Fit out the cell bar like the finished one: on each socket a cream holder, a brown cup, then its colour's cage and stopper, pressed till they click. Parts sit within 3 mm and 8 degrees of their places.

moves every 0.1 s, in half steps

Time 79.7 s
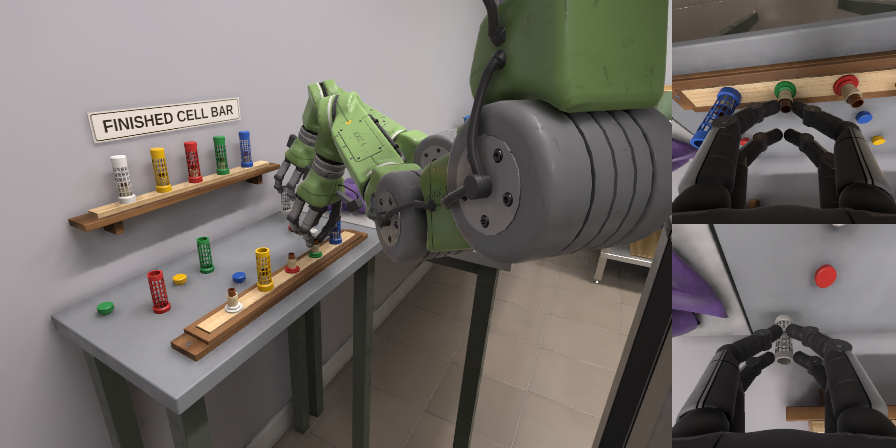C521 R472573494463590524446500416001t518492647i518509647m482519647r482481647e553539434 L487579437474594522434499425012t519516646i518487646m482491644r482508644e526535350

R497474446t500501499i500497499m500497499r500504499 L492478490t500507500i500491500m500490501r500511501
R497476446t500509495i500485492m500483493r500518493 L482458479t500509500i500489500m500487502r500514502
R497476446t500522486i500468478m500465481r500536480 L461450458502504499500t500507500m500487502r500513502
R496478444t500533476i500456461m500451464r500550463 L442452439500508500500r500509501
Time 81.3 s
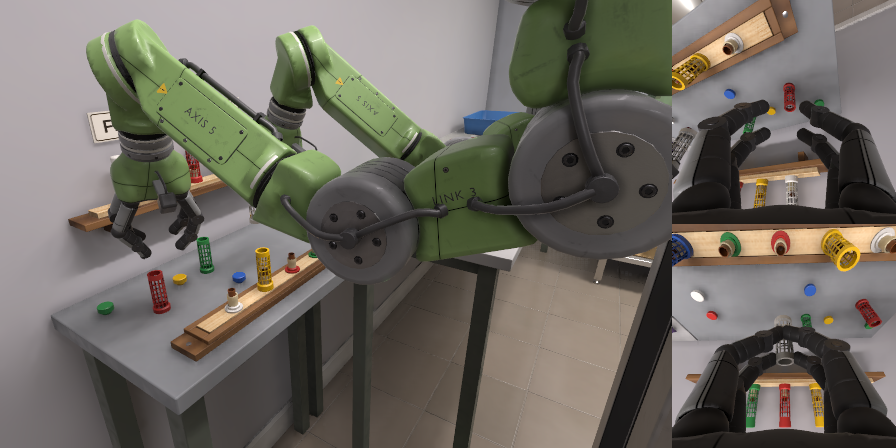C521 R466553424463590524446501416000t518495643i518504643m482516646r482485645e554539408 L434558384482594529415500448032t519524646i518476646m482476646r482524646e510530336

R494486388t501520486i500471478m500460475r500538477 L428496425500512500500
R493490386t501513491i500478486m500468483r500530484 L432504430498510501500
R494500388t500507495i500487492m500476489r500522490 L449514448499508503500
R495510390t500501499i500497498m500486495r500512496 L468518467499506503500
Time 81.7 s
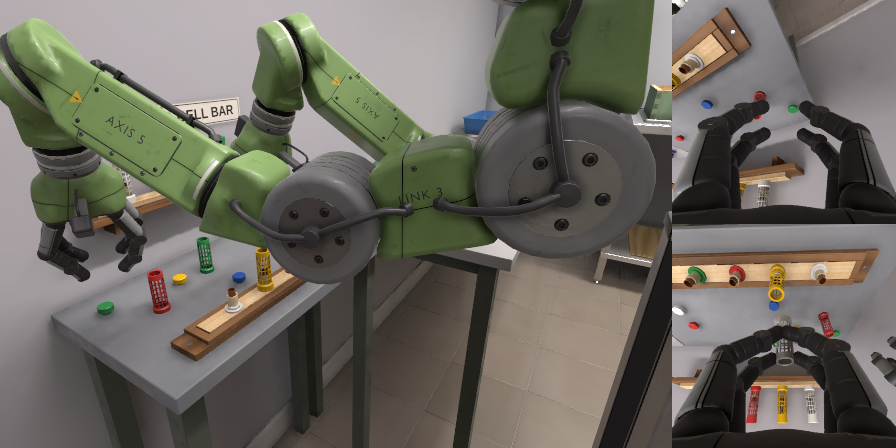C521 R464552400464590524446501416000t518493643i518504643m482517646r482484645e551537399 L421559371485594531411501454032t519524646i518476646m482476646r482524646e501528333

R496528400t500495502i500507503m500495499r500503500 L486512484
R497544417t500495502
R501554445t500496501m500495498
R501548472t500513493i500482490m500474488r500526488 L505498503
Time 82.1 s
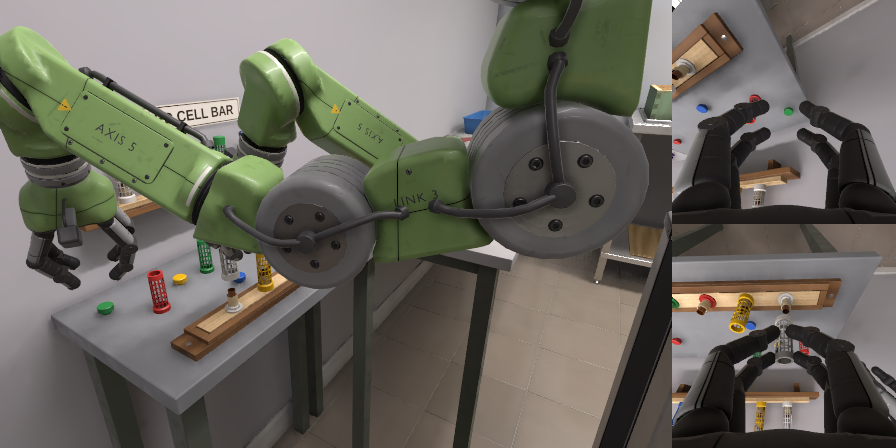C521 R463561385464590524446501416005t518489644i518510645m482517647r482483647e551539393 L420561369484594531411500455032t519524646i518476646m482476646r482524646e500529333

R501528491t500528482i500462471m500456471r500543471
R504510499t500534476i500456460m500449459r500551459
Rt500525483i500465471m500454467r500545468
Rt500519488i500472480m500461476r500538477
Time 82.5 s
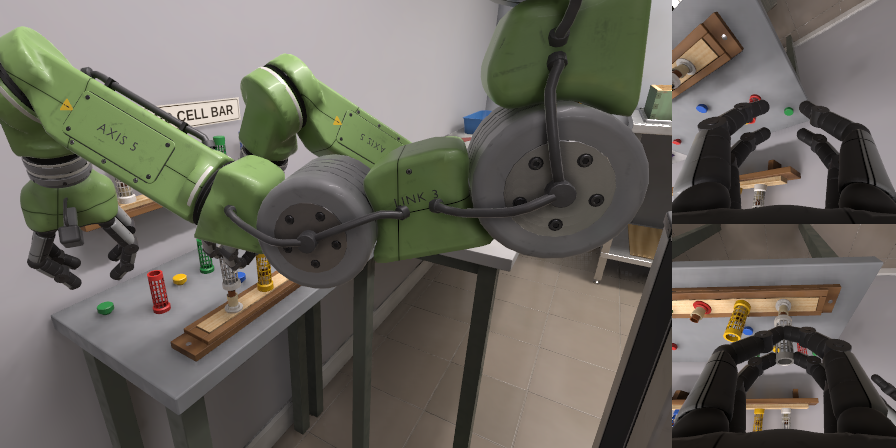C521 R463564384463590524446500416000t518495641i518504642m482516646r482485645e552540393 L420561370484594530411500455032t519524646i518476646m482476646r482524646e500529333

Rt500512492i500479487m500468483r500530484
Rt500506496i500488493m500477489r500522490
R503498503t500499500i500497499m500486495r500513496
Rt500493503i500507504m500496499r500503500 L505496503
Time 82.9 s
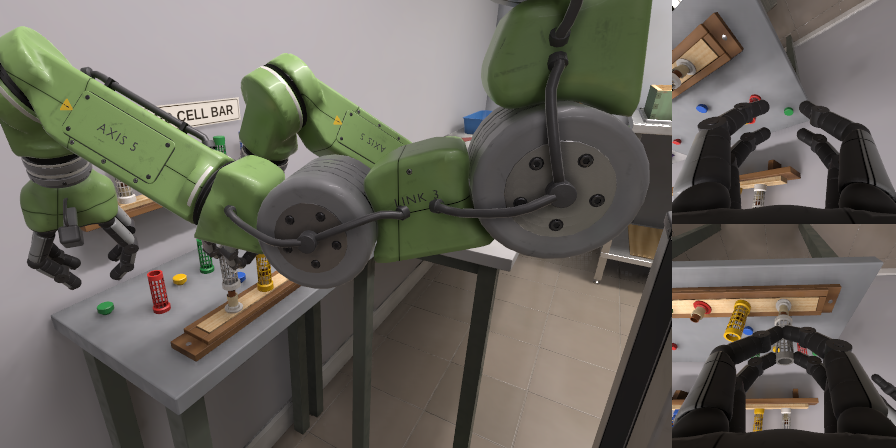C521 R463564385463590524446500416000t518493642i518505643m482517646r482484646e552540393 L420561370484594530411500455032t519524646i518476646m482476646r482524646e500529333

R503500503i500507503
Rm500495498
Rt500513493i500482489m500474488r500525488
Rt500529482i500462471m500456471r500543471
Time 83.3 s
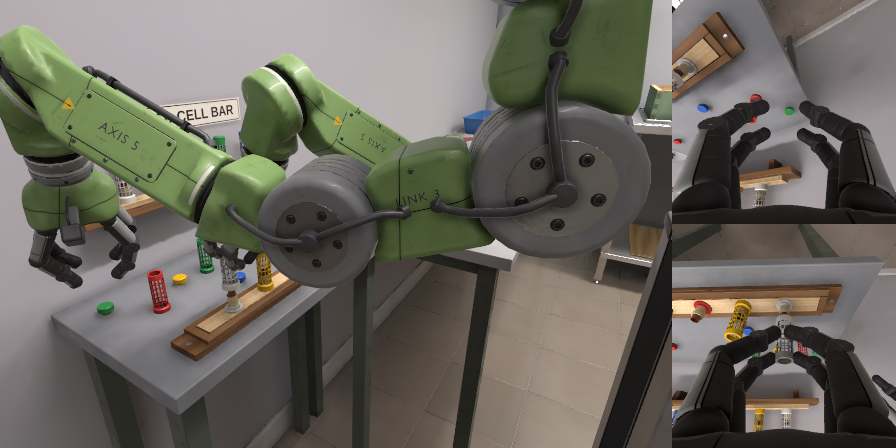C521 R463564385463590524446500416000t518493642i518504642m482516646r482484646e552541393 L420560370484594530411500455032t519524646i518476646m482476646r482524646e500529333

Rt500534475i500456460m500449459r500551459
Rt500527481i500464469m500452464r500548464
Rt500521486i500470478m500458473r500541474 L503498501
Rt500514491i500478485m500465480r500534481
Rt500508495i500486492m500474487r500526488
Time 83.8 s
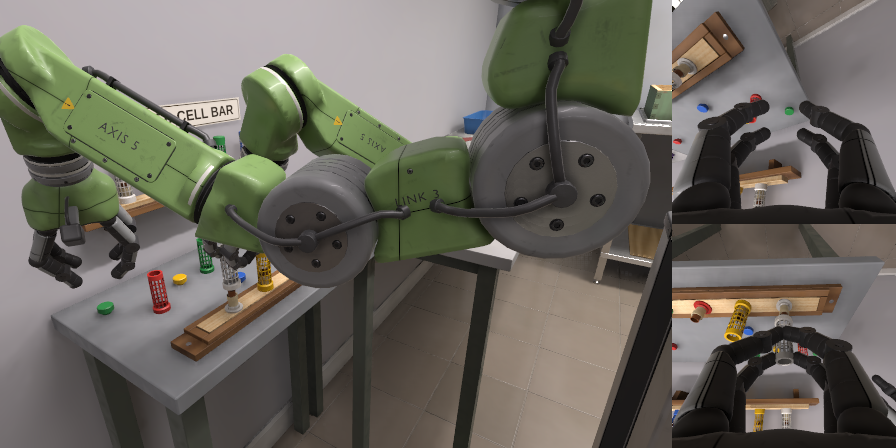C521 R463564385463590524446500416000t518494641i518504641m482516646r482485645e552541393 L420560370484594530411500455032t519524646i518476646m482476646r482524646e500529333

Rt500502499i500495498m500483493r500517494
Rt500495502i500505503m500492498r500507498
Rt500494502i500508504m500496499r500504499
hold
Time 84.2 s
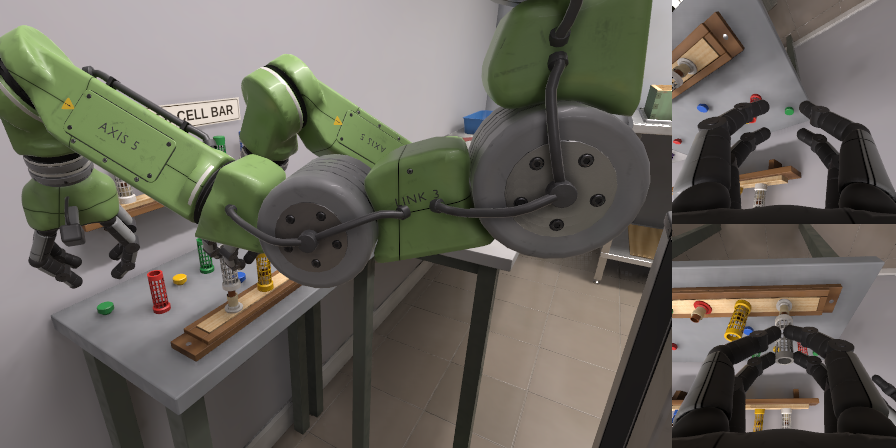C521 R463564385463590524446500416004t518489643i518509644m482517647r482483647e552541393 L420560370484594530411500455032t519524646i518476646m482476646r482524646e500529333

Rt500505498i500494497m500485494r500514494
Rt500522489i500470481m500465480r500535481
Rt501534478i500456462m500450462r500549463
Rt501528479i500462466r500549462
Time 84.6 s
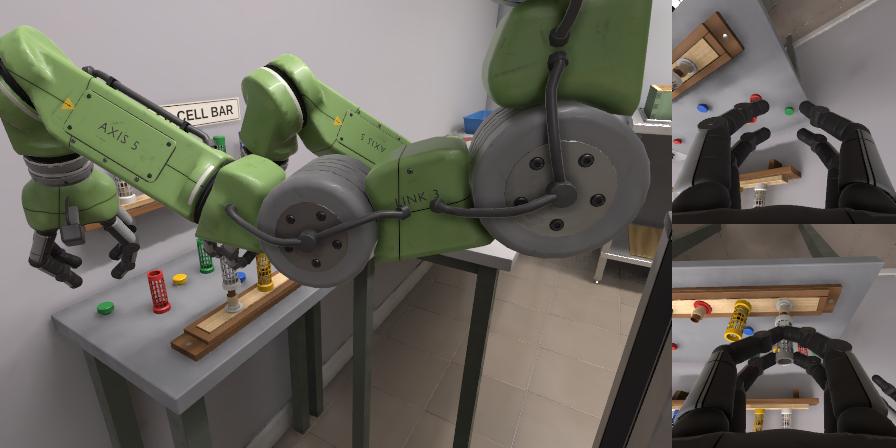C521 R463564385463590524446500416000t518495641i518504642m482516646r482485646e552541393 L420560370484594530411500455032t519524646i518476646m482476646r482524646e500529333

Rt500522485i500468475m500457471r500542471
Rt500515490i500475484m500464480r500535480
Rt500508494i500483490m500472486r500527486
Rt500502498i500492496m500481492r500519492
Rt500496501i500502502m500490497r500509497
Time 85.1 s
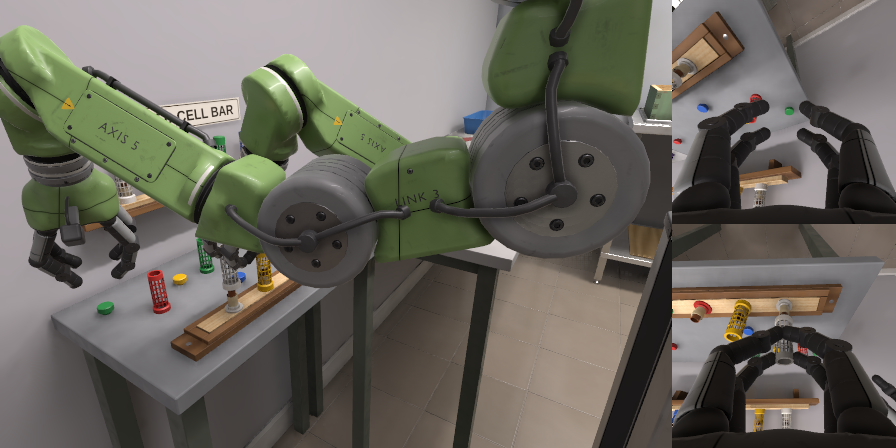C521 R463564385463590524446500416000t518493641i518504642m482516646r482484646e552541393 L420560370484594530411500455032t519524646i518476646m482476646r482524646e500529333

Rt500493503i500508504m500496499r500504499
hold
Rt500501501i500499500m500490497r500510497
Rt500520490i500474484m500468483r500531484
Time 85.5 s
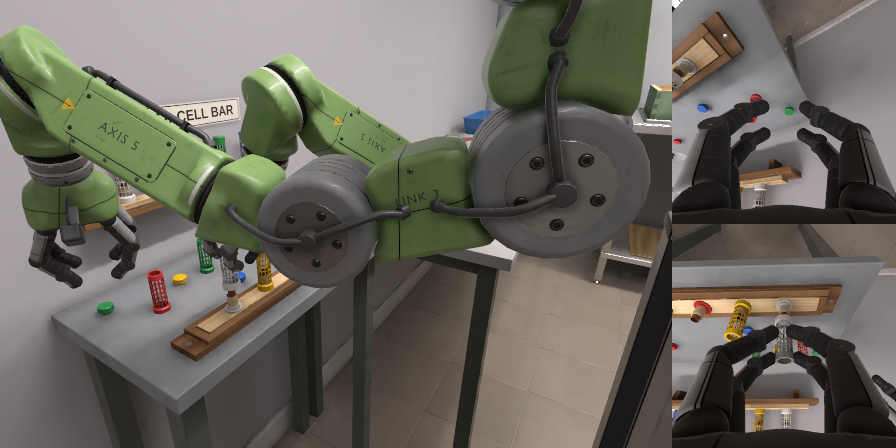C521 R463564385463590524446500416003t518489644i518509645m482517647r482483646e552541393 L420560370484594530411500455032t519524646i518476646m482476646r482524646e500529333

Rt500533479i500457465m500453466r500547467
Rt500531477i500460462m500449459r500551460
Rt500525483i500466472m500455468r500545468
Rt500518488i500473480m500461476r500538476
Rt500512493i500481488m500469484r500531484
Rt500505496i500489494m500477490r500522490
Rt500499499i500498499m500487495r500513495
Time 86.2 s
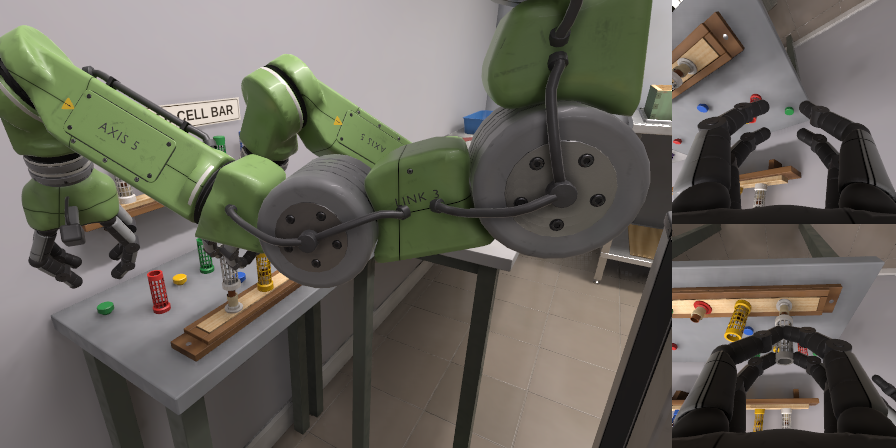C521 R463564385463590524446500416000t518494642i518504642m482516646r482484646e552541393 L420560370484594530411500455032t519524646i518476646m482476646r482524646e500529333

Rt500493503i500508504m500496499r500504499
Rr500504499
Rt500497502i500504502m500493498r500507498
Rt500516491i500478486m500470485r500529485
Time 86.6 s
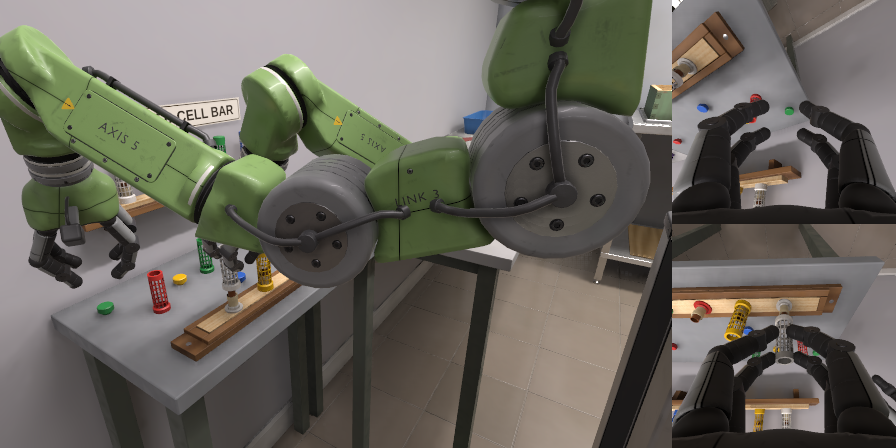C521 R463564385463590524446500416007t518488644i518511645m482517647r482483646e552541393 L420560370484594530411500455032t519524646i518476646m482476646r482524646e500529333

Rt500531480i500459467m500454468r500546468
Rt500533476i500458461m500449459r500551459
Rt500526482i500465471m500453465r500547466
Rt500520487i500471479m500459474r500540474
Rt500514492i500478487m500466482r500533482
Rt500507496i500487493m500474488r500525489
